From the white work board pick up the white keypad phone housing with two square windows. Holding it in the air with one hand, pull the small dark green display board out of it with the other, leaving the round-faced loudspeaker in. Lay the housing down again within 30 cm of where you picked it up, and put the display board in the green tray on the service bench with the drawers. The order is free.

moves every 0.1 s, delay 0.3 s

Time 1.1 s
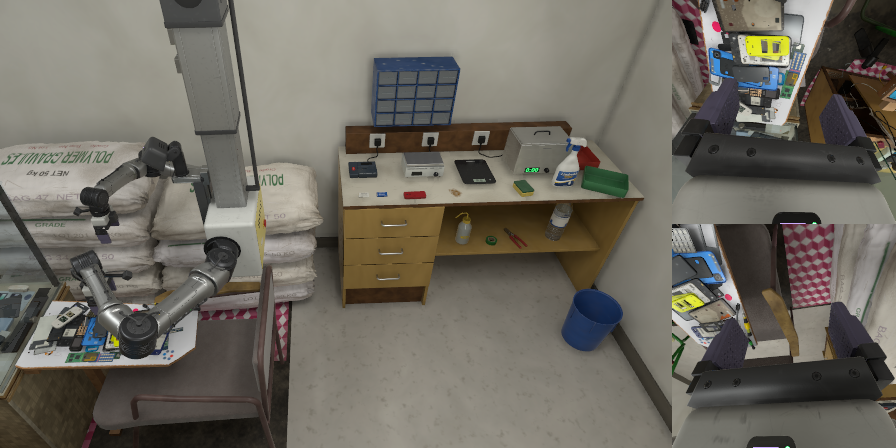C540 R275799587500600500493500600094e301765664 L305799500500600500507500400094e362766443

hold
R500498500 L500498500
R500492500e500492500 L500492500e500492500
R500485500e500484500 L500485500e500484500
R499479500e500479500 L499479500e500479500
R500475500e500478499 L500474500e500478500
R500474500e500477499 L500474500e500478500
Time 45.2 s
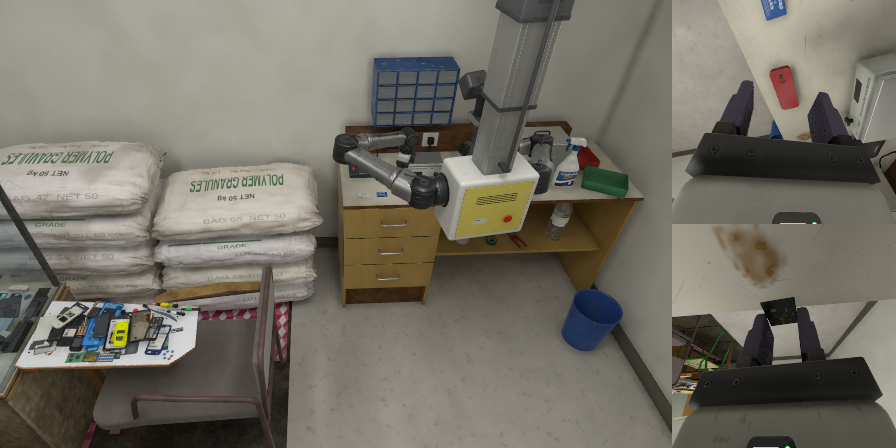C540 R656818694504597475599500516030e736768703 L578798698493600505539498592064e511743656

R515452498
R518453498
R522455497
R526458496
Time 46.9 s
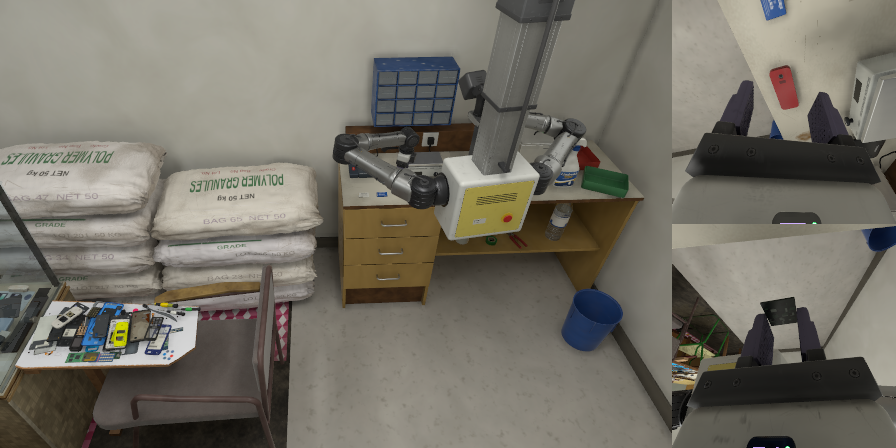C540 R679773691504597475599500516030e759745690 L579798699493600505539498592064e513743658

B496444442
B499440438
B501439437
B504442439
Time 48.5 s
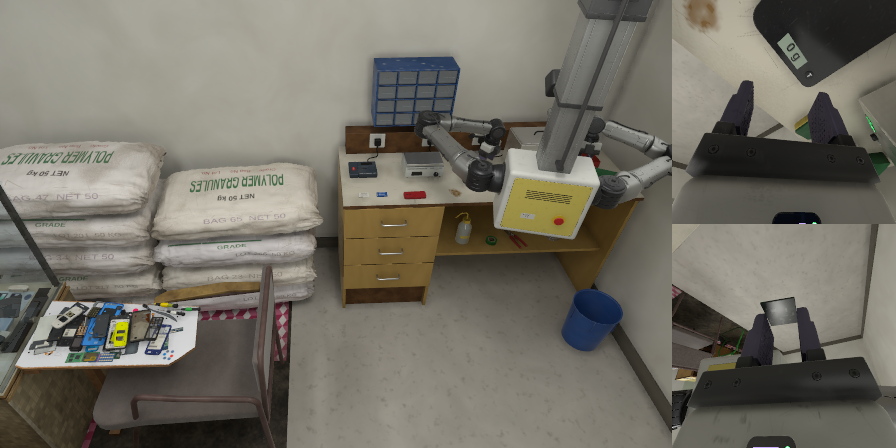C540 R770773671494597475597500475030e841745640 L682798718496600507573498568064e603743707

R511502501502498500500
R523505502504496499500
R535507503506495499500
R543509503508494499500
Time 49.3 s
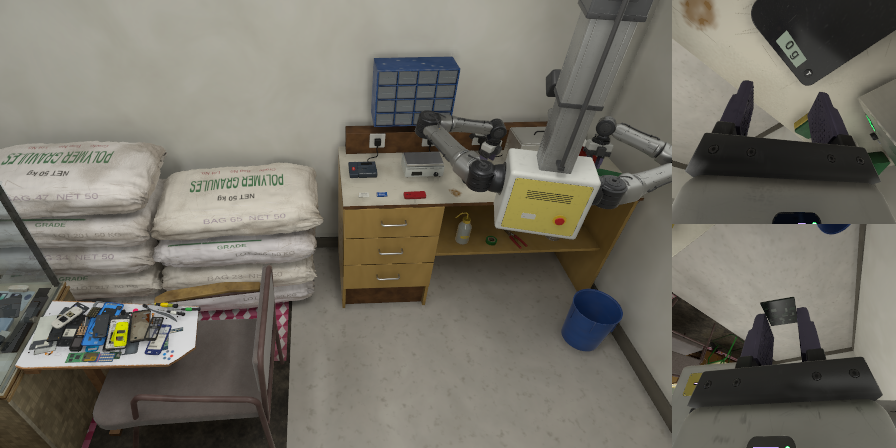C540 R788777673496599485599501484030e849749623 L682798718496600507573498568064e603743708

R546518511505495499500
R545520513504497499500
R543523515503498499500
R541525517
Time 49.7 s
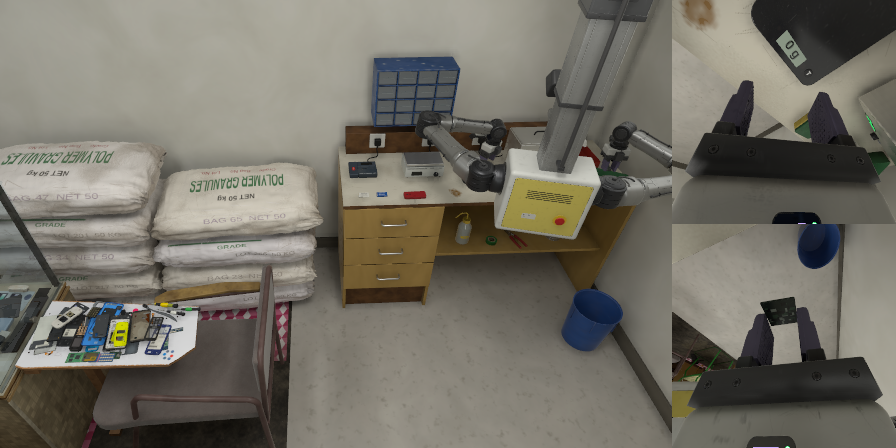C540 R809783676499600496600501494030e852753609 L682798718496600507573498568064e603743708

R538525517
R535523516e500502504
R528519513
R519514510
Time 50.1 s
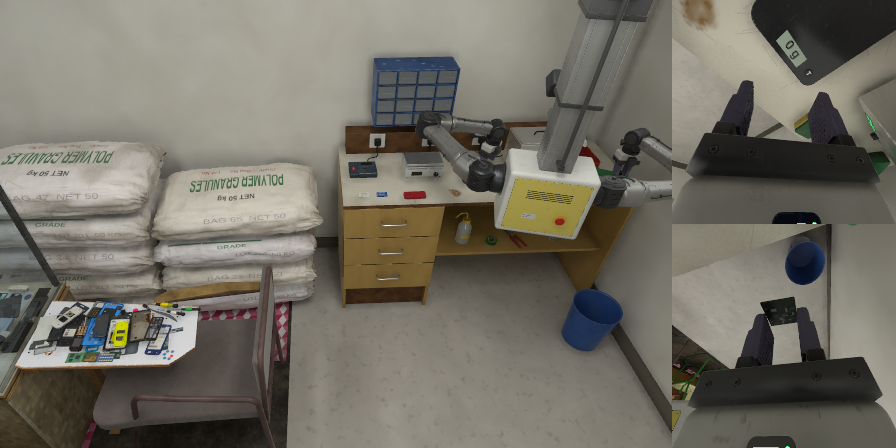C540 R828793683500600499600500497029e852756606 L682798718496600507573498568064e603743708

R509508506
hold
R500500500
hold
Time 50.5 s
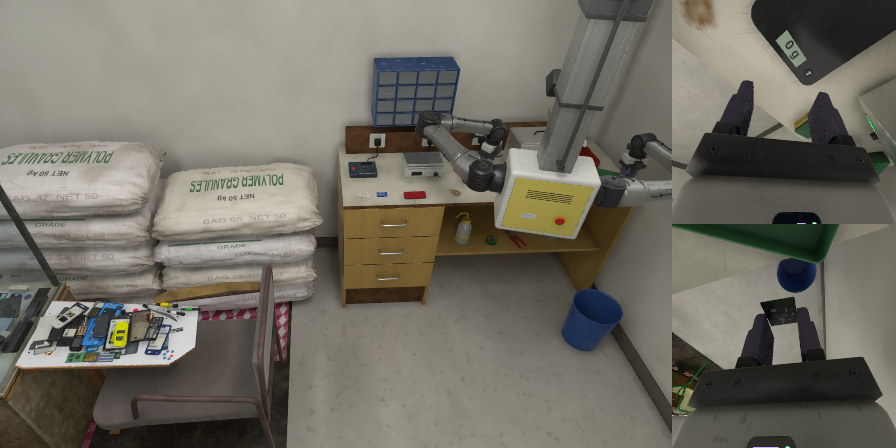C540 R838800688500600499600500497030e852756608 L682798718496600507573498568064e603743708

R500500500501500500500
hold
R500503505498500500500
R500508514495500500500
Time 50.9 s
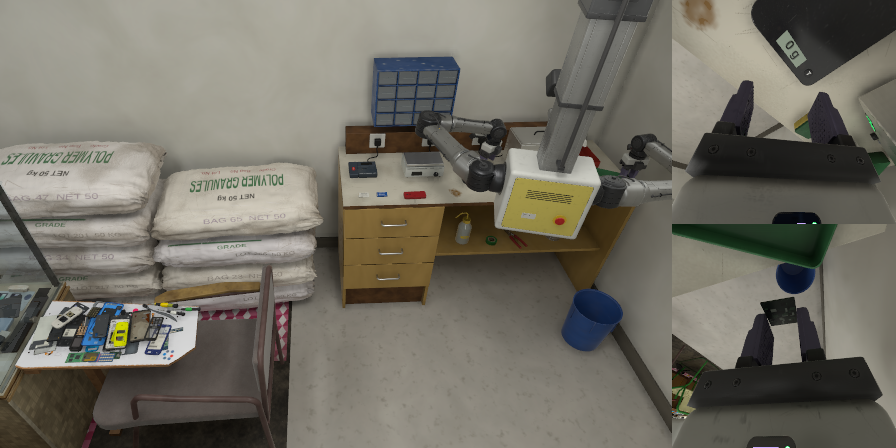C540 R839800688500600500600500497030e852756608 L682798718496600507573498568064e603743708

R500514525492500500500
R500519534489500500500
R500522537489500501500
R500525535489500501500
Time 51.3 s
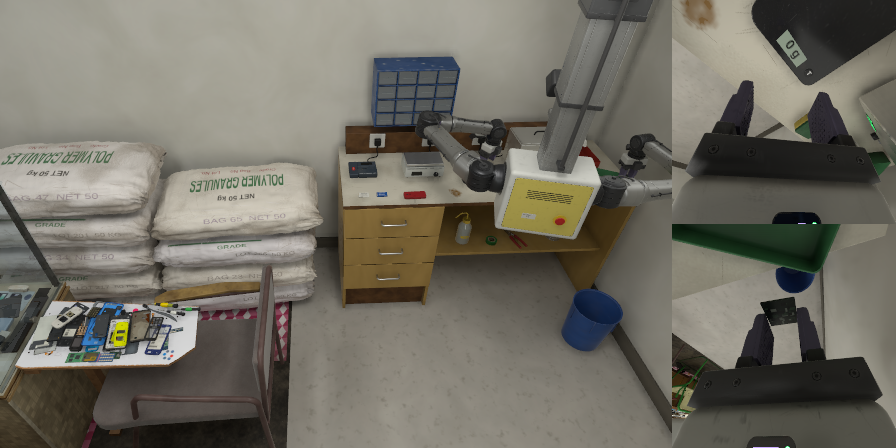C540 R839803693500600495600500497030e850758617 L682798718496600507573498568064e603743708

R501527527491500500500e482508543
R500528519494500499500
R500529511497500499500
R500532505
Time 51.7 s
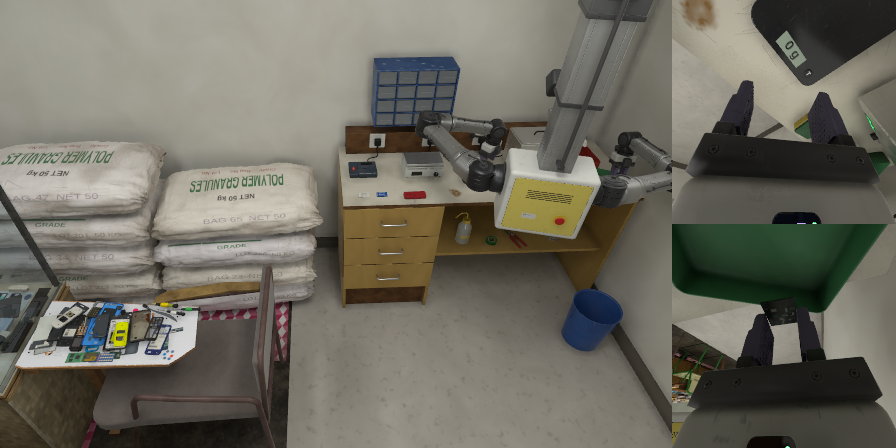C540 R839813708498598478600501497029e842762638 L682798718496600507573498568064e603743708

R500528502
R500521501
R500514501
R500509501
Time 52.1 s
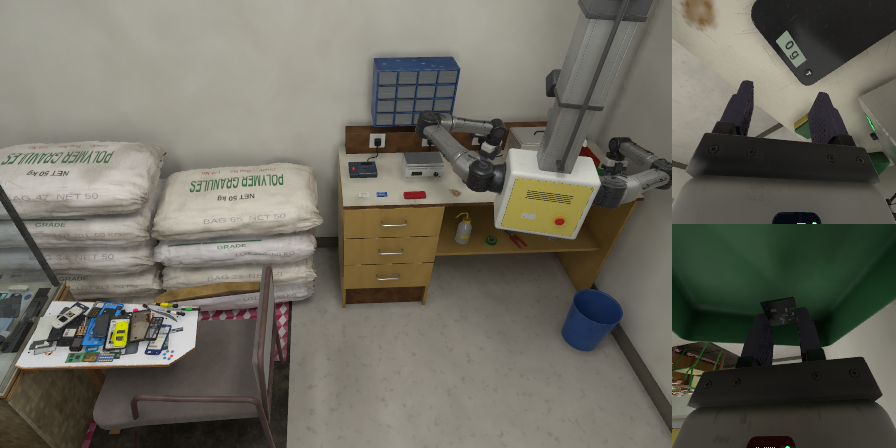C540 R839826712499596474600500497029e839768644 L682798718496600507573498568064e603743708

R501506500
hold
R500500500
hold
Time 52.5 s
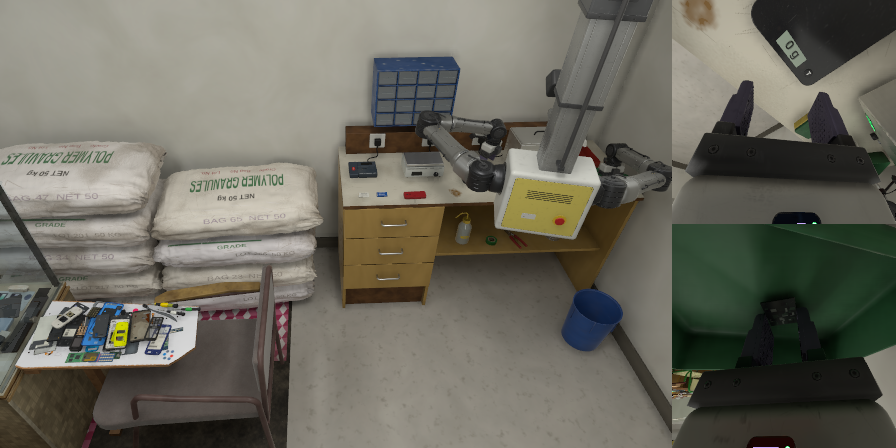C540 R839832713499597474600500497030e838770645 L682798718496600507573498568064e603743708

hold
R500500500500500500516
hold
hold
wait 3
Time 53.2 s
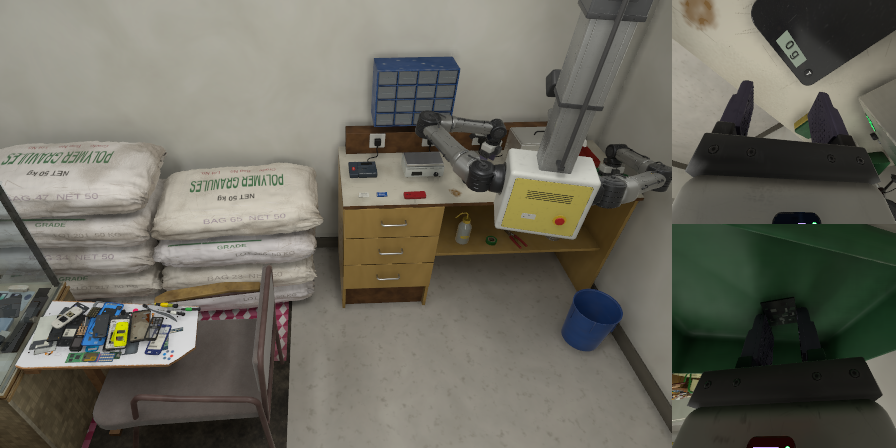C540 R839832713499597474600500497030e838770645 L682798718496600507573498568064e603743708

R500495500
R500486500
R500476500
R500468499
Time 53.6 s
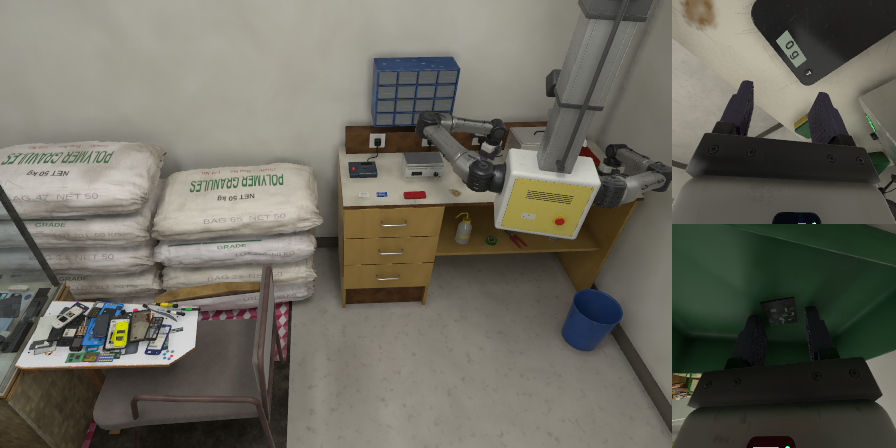C540 R839832712499597474600500497046e838770644 L682798718496600507573498568064e603743708

R500463496e506483494
R501462490e508482490
R501463486e509483486
R501467482e510486482
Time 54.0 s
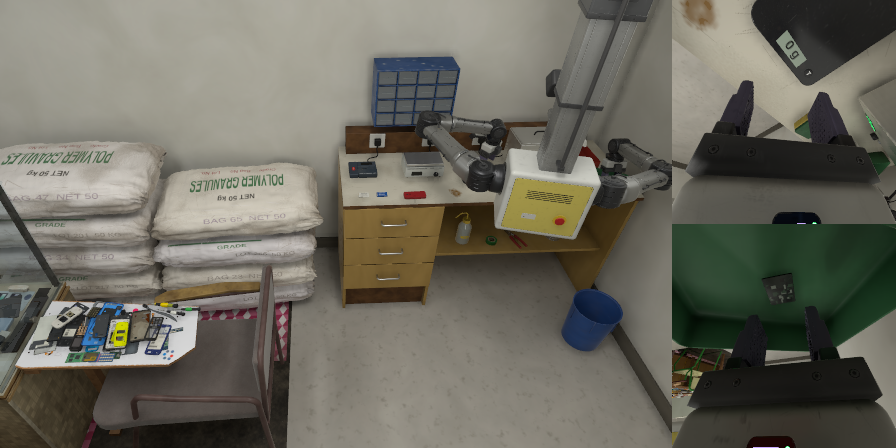C540 R839821712499597474600500497046e840764642 L682798718496600507573498568064e603743708

R501472483
R501478486
R500485492
R500495497
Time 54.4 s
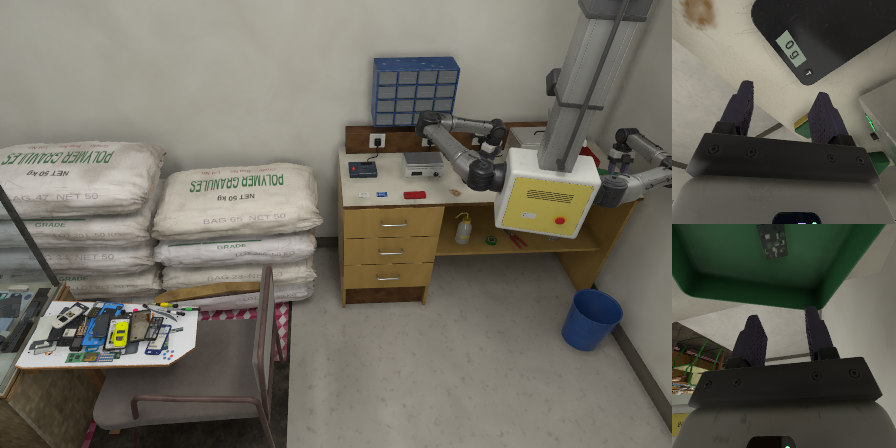C540 R839805706500597475600500497046e844758635 L682798718496600507573498568064e603743708

hold
hold
R500500500
hold
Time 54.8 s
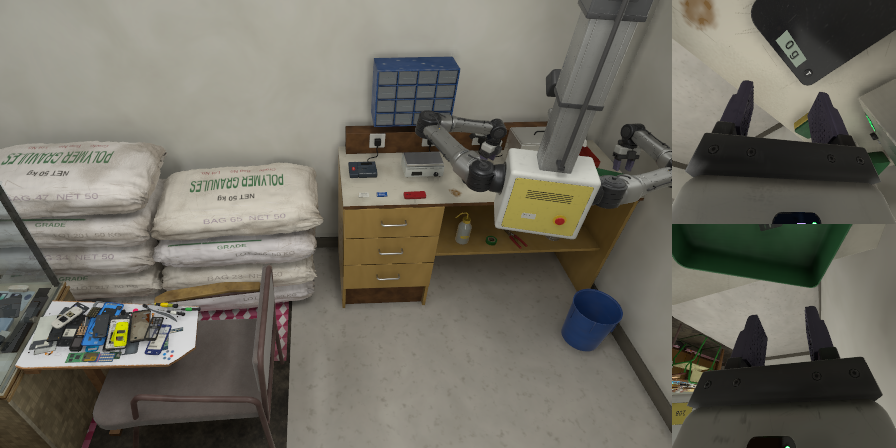C540 R839800703499597474600500497046e845757633 L682798718496600507573498568064e603743708

hold
hold
hold
hold
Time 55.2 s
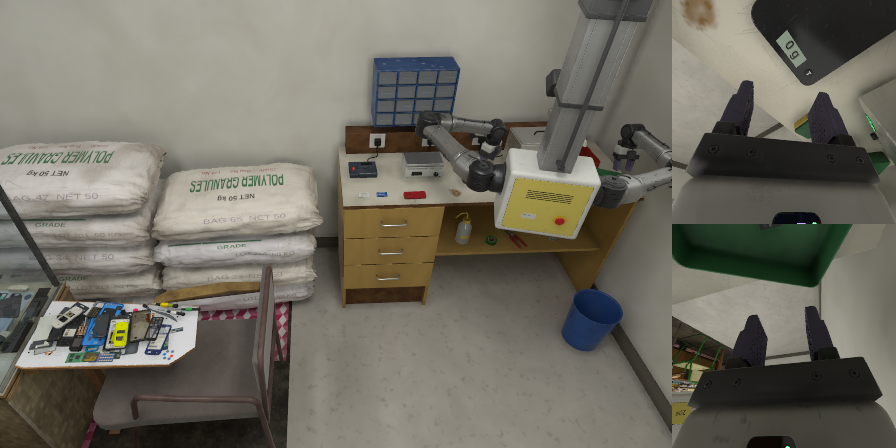C540 R839800702499597474600500497046e845757633 L682798718496600507573498568064e603743708

hold
hold
hold
hold
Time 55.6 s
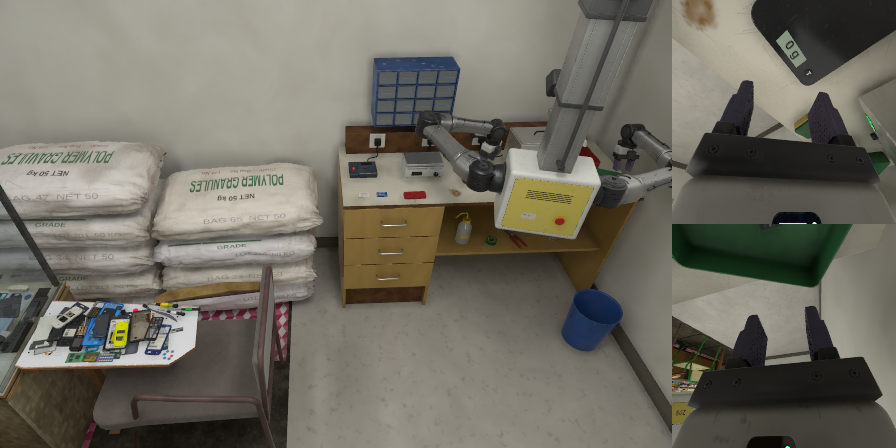C540 R839800702499597474600500497046e845757633 L682798718496600507573498568064e603743708

done
